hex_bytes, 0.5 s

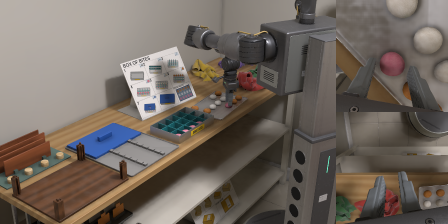R 679 674 2373, -1 100 0, -42 0 -91, 20. L 313 953 2281, 0 100 0, -13 0 99, 47. Camera 991, 0 41 91, 100 1 0

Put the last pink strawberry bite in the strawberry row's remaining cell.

7FF800800800800800D19800804854800800800B88
